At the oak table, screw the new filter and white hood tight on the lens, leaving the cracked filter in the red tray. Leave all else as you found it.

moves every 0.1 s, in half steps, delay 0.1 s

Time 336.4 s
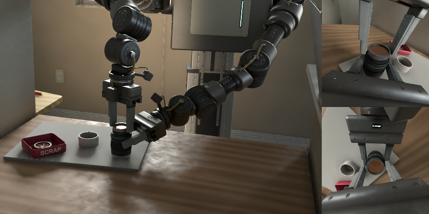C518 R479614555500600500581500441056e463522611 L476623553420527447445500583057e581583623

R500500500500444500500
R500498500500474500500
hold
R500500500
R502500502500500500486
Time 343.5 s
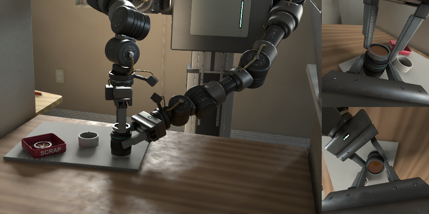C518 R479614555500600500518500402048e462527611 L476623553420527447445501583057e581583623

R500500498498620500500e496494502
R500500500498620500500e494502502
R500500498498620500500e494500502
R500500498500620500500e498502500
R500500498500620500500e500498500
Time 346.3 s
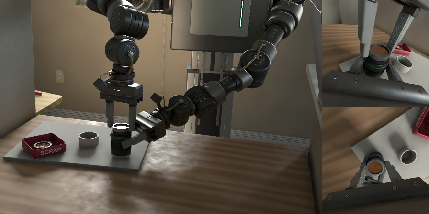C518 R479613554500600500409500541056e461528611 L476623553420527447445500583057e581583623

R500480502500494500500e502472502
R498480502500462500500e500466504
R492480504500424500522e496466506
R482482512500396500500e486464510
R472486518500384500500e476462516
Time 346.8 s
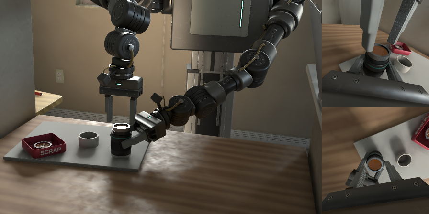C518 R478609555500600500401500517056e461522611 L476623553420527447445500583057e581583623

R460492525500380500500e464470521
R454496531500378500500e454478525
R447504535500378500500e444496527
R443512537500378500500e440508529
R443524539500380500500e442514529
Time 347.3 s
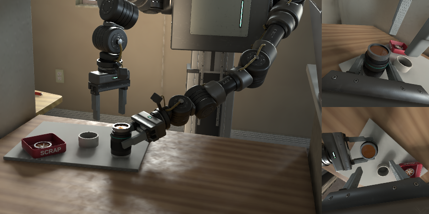C518 R468607561500600500434500425078e451515617 L476623553420527447445500583057e581583623

R445530537500378500500e446518529
R452538531500384502500e454526525
R460542525500390502500e464530519
R474544518500406500500e474532512
R484538510500426500500e488526504
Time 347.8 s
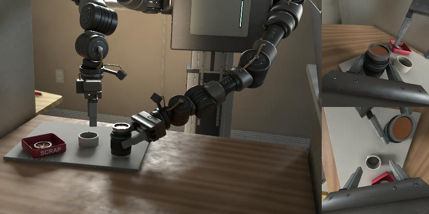C518 R456614569500600500520500402078e439521623 L476623553420528447445500583057e581583623

R494528504500450500500
R498518500500470500500
hold
hold
hold
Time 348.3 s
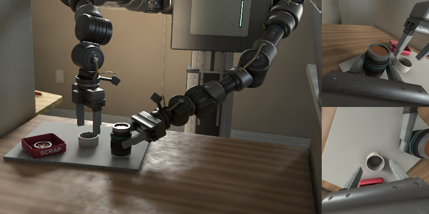C518 R453622571500600500565500424078e438525624 L476623553420527447445500583057e581583623

R502504500498500500490
R502514500
R500528500
R498536500e498534498
R500536502e500536498
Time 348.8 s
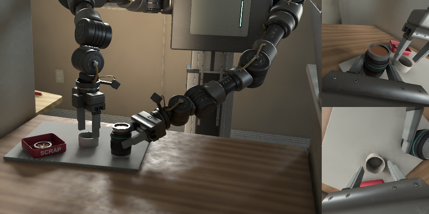C518 R453626571500600500565499424068e438527624 L476623553420528447445500583057e581583623

R498530502
R500518500
R500510500
hold
hold
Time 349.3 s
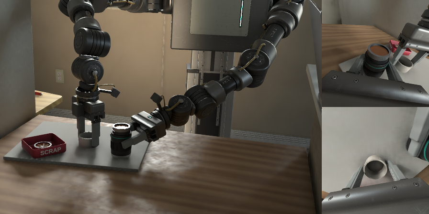C518 R453631571500600500565499424068e438532623 L476623553420528447445500583057e581582624

R500500502500500500484
hold
R500500500
hold
hold
hold
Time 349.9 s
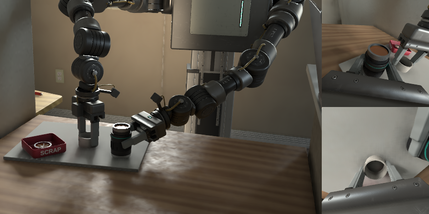C518 R453631571500600500565499424058e438532623 L476623553420528447445500583057e581582624

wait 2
R502488500
R502474500500494500500
R504452498500464500500
R508434496502430502500
R516424490500406502500e512448498
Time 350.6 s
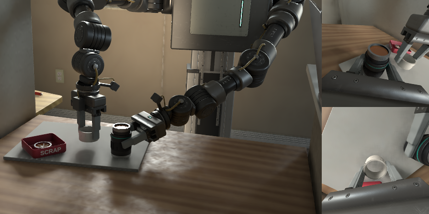C518 R454625571500600500576499435058e437529624 L476623553420527447445500583057e581582624

R524426486500394500500e518448496
R532436480500388500500e528454490
R540442475502384500500e540460481
R546456471502384500500e546472477
R550466469500386500500e550478475
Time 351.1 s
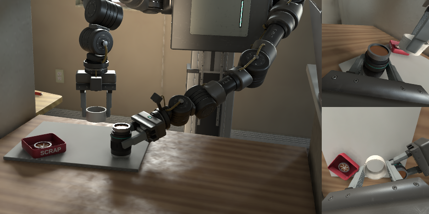C518 R461608566500600500598500522058e443517622 L476623553420527447445500583057e581583623

R550476467500384500500e552486475
R552482467500386500500e552490477
R550490469500384500500e552500475
R546500471498384500500e548504477
R538508477500386500500e542508481
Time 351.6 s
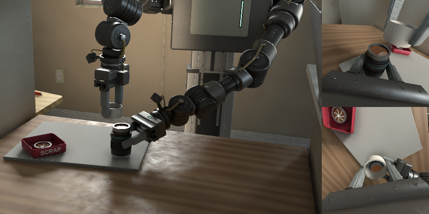C518 R473604558500600500535500594058e456514615 L476623553420527447445500583057e581583623

R530512482500392500500
R520514488500408500500
R512512492498426500500
R504510498500448500500
R502506500500466500500
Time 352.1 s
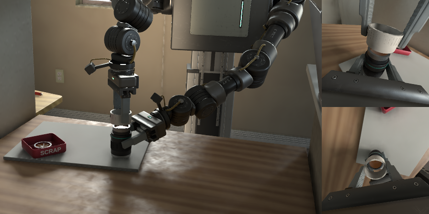C518 R479607554500600500457500590058e464514612 L476623553420528447445500583057e581583623

R500502500500484500500
hold
hold
R500500502
R502504502
R502508502
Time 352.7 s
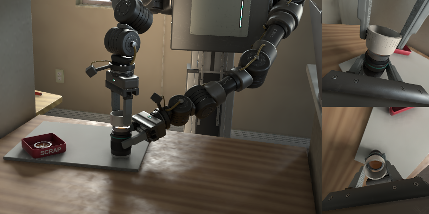C518 R479607554500600500448500585058e465514612 L476623553420528447445500583057e581583623

R502512502
R502512502
R500510500
R500510500
R500510500
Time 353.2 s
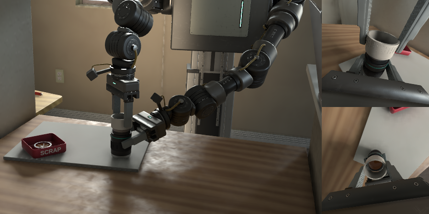C518 R479610555500600500448500585058e465515611 L476623553420527447445500583057e581583623

R500510500
R500510500
R500510500
R502512500
R502510500
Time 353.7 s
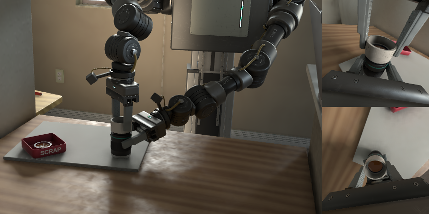C518 R479613555500600500448500585058e465517611 L476623553420528447445500583057e581583623

R502506502
hold
hold
R500504500500522498500
R500504500500550498500
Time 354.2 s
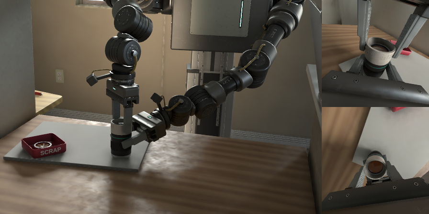C518 R479613555500600500448500585058e465518611 L476623553420527447445501583057e581583623

R500504500500582498500
R500506500500604500500
R500506500500616500500
R500506500500620498500
R500506500500620498500
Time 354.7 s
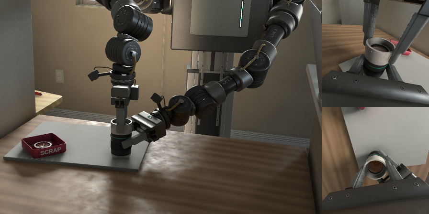C518 R479613555499600500515500599058e463522611 L476623553420527447445501583057e581583623

R500506502500620500500
R500506502500620500500e494516500
R500506502500622500500
R500506502500622500500e498506500
R502506502500620498500e500502500
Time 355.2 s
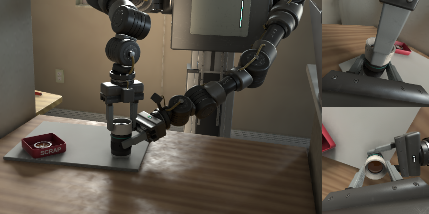C518 R479613555500600500592500539058e462527611 L476623553420527447445501583057e581583624

R502506502500618500500e500500500
R502506502500620500500e500504500
R502506502500620498500e496500502
R502506502500620498500
R502506502500620500500e498504500
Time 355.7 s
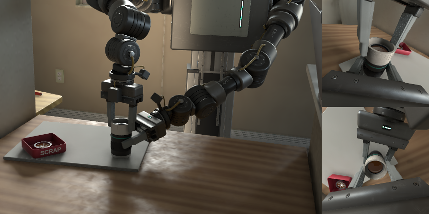C518 R479614555500600500581500442058e462526611 L476623553420528447445501583057e581583623

R502506502500620500500e500498500
R502506502500620500500
R502506500500622500500e498506500
R502506500500622498500e500502500
R502506500500620500500
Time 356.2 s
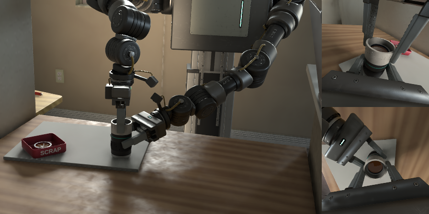C518 R479614555500600500492500400058e462527611 L476623553420528447445501583057e581583623

R502504500500620500500e498504500
R502504500500620500500e500498500
R502504500498620500500e496496502
R502504500498620500500e496502502
R502502500500620500500e500502500
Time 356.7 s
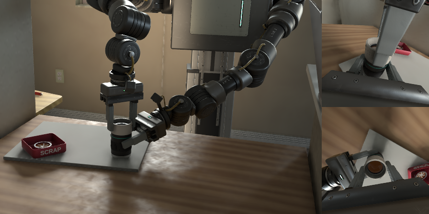C518 R479614555500600500411500455058e462526611 L476623553420527447445500583057e581582624

R502502500500618500500
R502502500500596500500e496506500
R500502500500572500500
R500502500500540500500
hold
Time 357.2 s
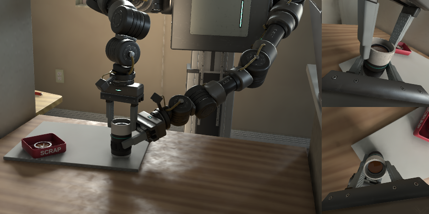C518 R479614555500600500407500535058e462528611 L476623553420528447445500583057e581583623

R500500500500504500500
hold
hold
R500502500500500500510
R500502500500500500508
hold
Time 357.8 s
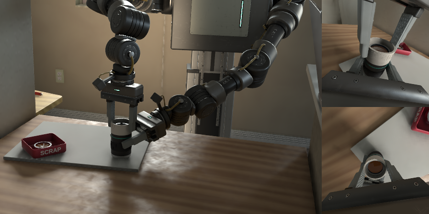C518 R479614555500600500412500547058e461528611 L476623553420528447445500583057e581582623

hold
hold
R502498500
R502498500500474500500
R500498500500430500500
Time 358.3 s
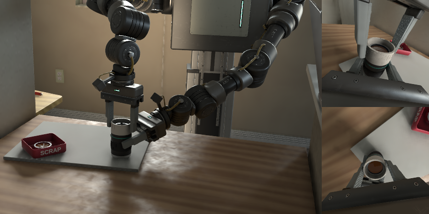C518 R479614555500600500412500547066e461528611 L476623553420528447445500583057e581583623

R500500500500394500500
R500500500500382500500
R500500500500378500500e504472502
R500498500500378500500
R500498502500378500500
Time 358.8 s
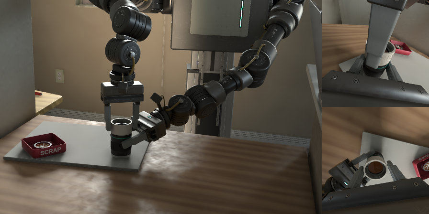C518 R479614555500600500409500458066e462524611 L476623553420528447445500583057e581582623

R500500502500380500500e498494502
R500500500500378500500e494504502
R500500500500378500500
R500500500500378500500e500500500
R500500500500378500500e498504500
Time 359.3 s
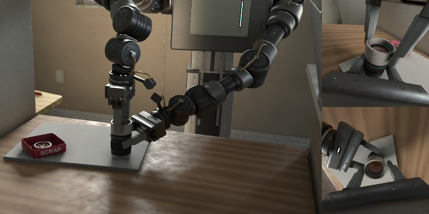C518 R479614555500600500491500400066e463522611 L476623553420528447445500583057e581583623

R500500500500380500500e498504500
R500500500500380500500e500500500
R500500500500378500500e500502500
R500500500500380500500
R500500500500380500500e502496500
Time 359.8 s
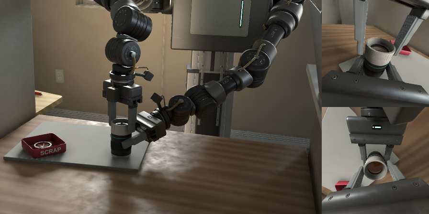C518 R479614555500600500581500442066e463522611 L476623553420528447445500583057e581582623

R500498500500378500500e500500500
R500498500500388500500
R500500500500404500500e500500500
R502500500500432500500
R502500500500466500500
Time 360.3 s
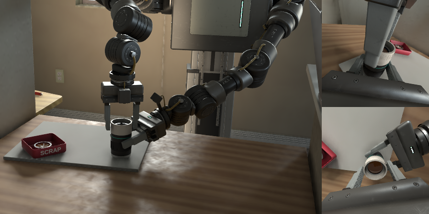C518 R479614555500600500595500530066e464521611 L476623553420528447445500583057e581583623

hold
hold
R500500502500502500486
hold
hold
hold
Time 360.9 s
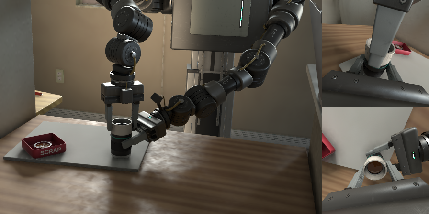C518 R479614555500600500592500538058e463521611 L476623553420527447445500583057e581583623

hold
hold
R502500500500524500500
R502500500500568498500
R500500500498604498500
R500500500498620500500
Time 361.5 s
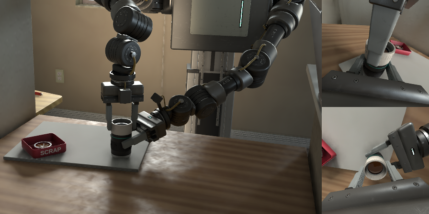C518 R479614555500600500598500520058e463522611 L476623553420528447445500583057e581583623

R500500500500622500500
R502500500500622500500e496512500
R502500500500620500500e500500500
R502500500500620500500
R500500500500620500500e500500500
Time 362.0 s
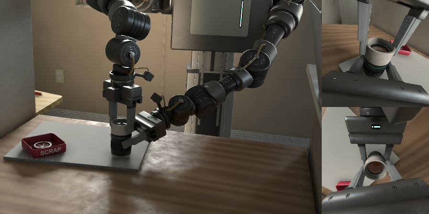C518 R479614555500600500574500433058e462527611 L476623553420528447445500583057e581583623

R500500500500622498500e496494502
R500500500500622500500e500496500
R500500500500622500500e500500500
R500500500500622500500e500500500
R500500500500622500500e500502500
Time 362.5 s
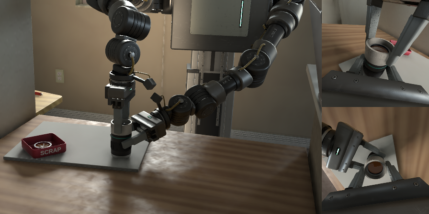C518 R479614555500600500469500405058e462527611 L476623553420528447445500583057e581582623

R500500500500622500500e500502500
R502500500500620500500e500500500
R502500502500614500500e500502500
R502500502500598500500e500500500
R500500502500580498500
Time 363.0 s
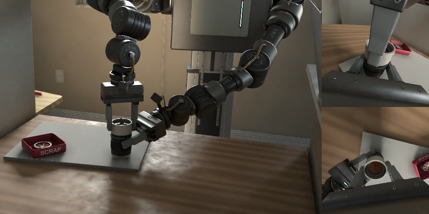C518 R479614555499600500403499477058e462527611 L476623553420528447445500583057e581583623

R500500500500564498500
R502500500500550500500
R502500500500538500500
R502500502500526500500
R502500500500514498504
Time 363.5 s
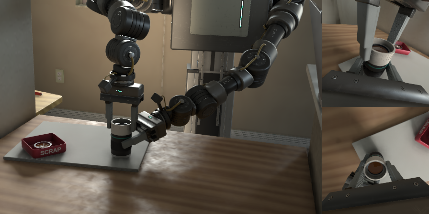C518 R479614555499600500404499528059e462528610 L476623553419528448446500584057e581582623

R500500500500506498500
Re502492500
Le498502502
R502500500500502500504
hold
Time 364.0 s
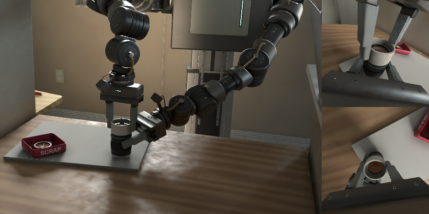C518 R479614555500600500406500533058e461528611 L476623553420528447445500584057e581582623

hold
R502500500500516500500
R500500500500526500500
R500500500500524498500
hold
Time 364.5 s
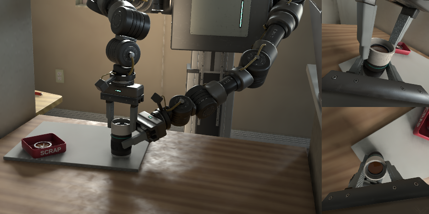C518 R479614555499600500408499538058e462528610 L476623553419527448446500584057e582583623

hold
hold
R502500500500504500516 L500500498500496500517
hold
hold
hold
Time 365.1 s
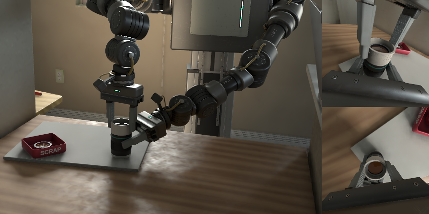C518 R479614555500600500410500544058e461529611 L476623553419528448446500584058e581582623

hold
hold
R500492500 L502498502500498500516
R500482500e498482502 L506498504
R500470500e498468504 L514496508500500500500
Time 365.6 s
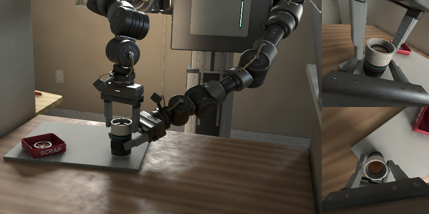C518 R479614555500600500411500545074e461529611 L476623553420528447445500583081e581583623

R500460502e500462504 L522492516
R500460502500494500500 L534492521
R502468502498486500500 L542490527
R500474506494476502500 L546494531500498500500
R498466510488464504500 L547494533500492500500
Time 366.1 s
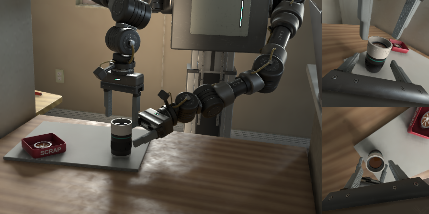C518 R479606555500600500409500542074e461521612 L482621557420528446444500583090e594586620

R494456520482452506500 L545498533502486498500
R490446530474440510500 L543500535504478496500
R487444540468434516500 L539502533504474496500
R485444548464434523500e419450567 L532504530504474496500
R485448552462436527500 L526506522502480496500
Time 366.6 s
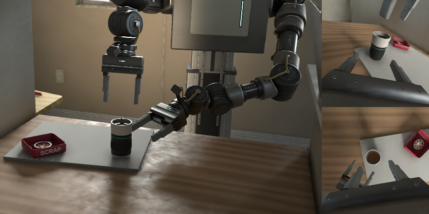C518 R477595561496598481400496500074e446512621 L494621565429531437433500575090e607593620

R485450552462440529500 L516504514502486498500
R487454548466450529500 L508502508502492500500
R489460538470458526500
R492472526478470522500 L500500500
R496482516486482516500
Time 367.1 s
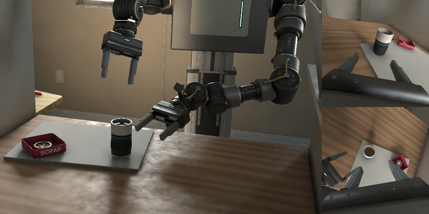C518 R474583572490585449415466460074e431504636 L497622569437533430425500567090e607596622

R500488508492490508500
hold
hold
R500500500500500500500
R500502500
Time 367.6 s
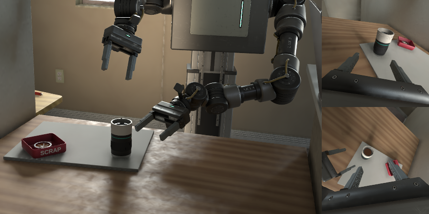C518 R473580575489581442422457455074e429504638 L497622568437533430425500567090e607596622

hold
hold
hold
hold
hold
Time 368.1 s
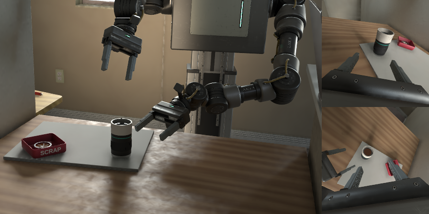C518 R473580575489581442422457455074e429504638 L497622568437533430425500567090e607596622

hold
hold
hold
hold
hold
